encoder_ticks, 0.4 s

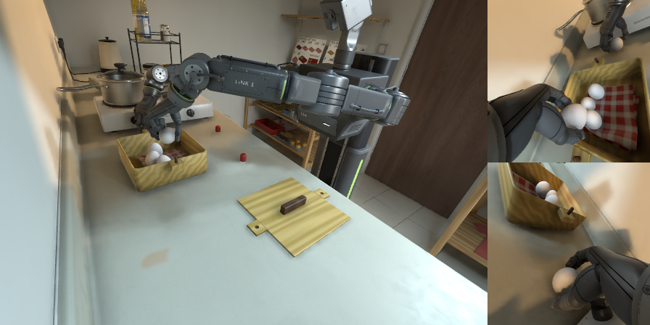R joints 91 46 -93 53 113 -58 -38, 669 -334 30, 0 -1 -100, 78 62 -1, 56, tips 13 5 105, 19 74 105, 6 74 105, -8 34 56, -17 33 50. L joints 103 3 -97 40 105 -58 -4, 689 -28 128, 0 0 -100, -76 65 0, 35, tips 14 -12 105, 20 -61 105, 6 -60 105, -9 -36 47, -18 -35 43. Torso joints 659. Base. Camera 838 552 403, -49 -70 -52, -84 54 7
3088,2569,993,2652,3334,1385,1619,56,13,5,105,19,74,105,6,74,105,-8,34,56,-17,33,50,3216,2084,942,2508,3248,1384,2003,35,14,-12,105,20,-61,105,6,-60,105,-9,-36,47,-18,-35,43,659,0,0,2048

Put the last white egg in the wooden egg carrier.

3084,2570,994,2652,3334,1387,1617,42,13,11,105,19,65,105,6,65,105,-9,34,55,-18,33,50,3196,2063,966,2550,3249,1394,1969,21,14,-32,101,19,-50,103,5,-51,102,-9,-35,47,-18,-35,43,659,0,0,2048
